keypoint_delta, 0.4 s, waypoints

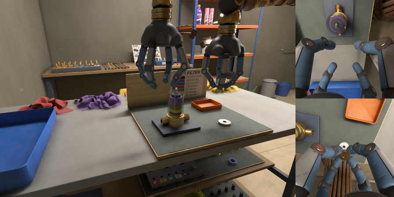R 277 166 641, 0 100 0, 96 1 -27, 22, tips 0 -21 178, 21 -1 178, 0 21 177, -21 -1 177. L 39 126 545, -1 100 0, 88 1 -48, 70, tips 0 45 178, 44 0 179, 0 -45 179, -45 0 179. Camera 331, -1 33 95, 100 2 0

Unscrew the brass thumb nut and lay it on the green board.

R583575526515499498487499500t500506497i490499495m500492496r508500496 L556507536505500499497501503i500500500m500500500r500500500
